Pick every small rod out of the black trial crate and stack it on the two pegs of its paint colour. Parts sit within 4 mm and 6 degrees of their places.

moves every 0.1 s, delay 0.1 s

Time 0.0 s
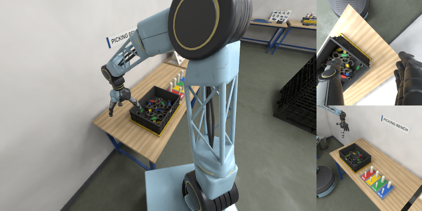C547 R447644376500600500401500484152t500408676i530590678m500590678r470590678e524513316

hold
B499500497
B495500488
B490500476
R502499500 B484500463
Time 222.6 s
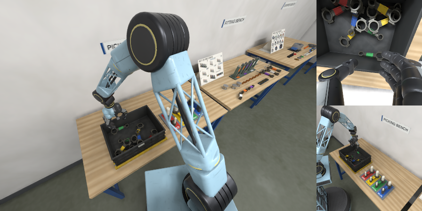C547 R426673373500600506418504442064t500456676i530542678m500543678r470542678e500526327

R493504498
hold
R501500500500500500500
hold
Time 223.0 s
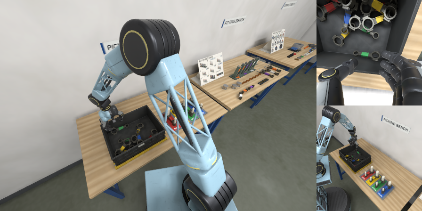C547 R421676372500600507418504442064t500456676i530542678m500543678r470542678e496528327

hold
hold
R501508502502500500500
R501519504505500499500
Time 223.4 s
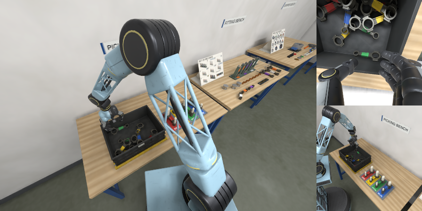C547 R421676372500600507418504442064t500456676i530542678m500543678r470542678e496528327

R501532507508500499500e473511492
R500538510511500499500e465514489
R501538510510501499500e466516491
R501533508507501499500e471517494
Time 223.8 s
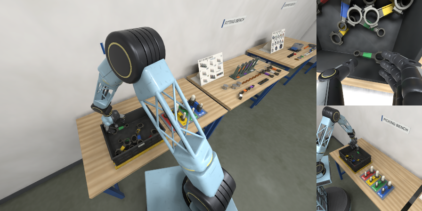C547 R422690375502598518418512443064t500455676i530542678m500543678r470542678e487532325

R499526506
R498519502502499500500
R503512496
R508506489
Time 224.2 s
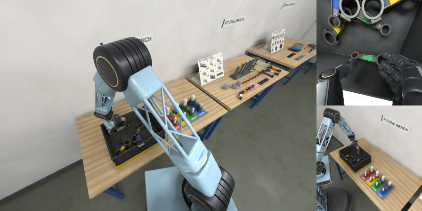C547 R422699377503597522418515444064t500455676i530542678m500543678r470542678e479538325

R510502485
R512500484
R512500483
R512500483
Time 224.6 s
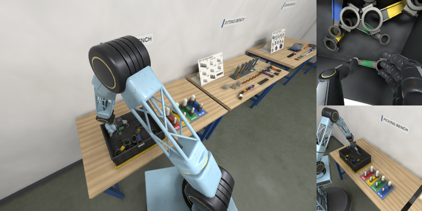C547 R426701371502597523418515444064t500455676i530542678m500543678r470542678e478537321

R511501484
R510501486
R507500491
hold
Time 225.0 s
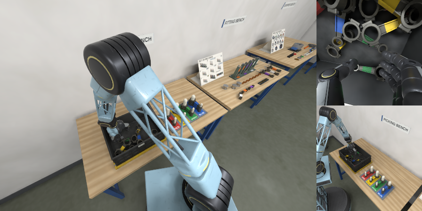C547 R430701365502597523418515444064t500455676i530542678m500543678r470542678e478534317

hold
hold
R500489499
R500476499
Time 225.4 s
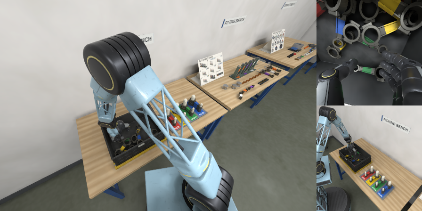C547 R430701365503597523418515444064t500455676i530542678m500543678r470542678e478534317

R501462500
R501454501500502500500
R499451501499507500500
R498454501498514500500
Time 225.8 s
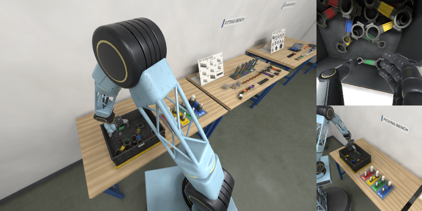C547 R430685365503597523417515446064t500455676i530542678m500543678r470542678e487526314

R496468502496526501500
R494483503494537503500
R493495503493543504500
R494498504494544504500
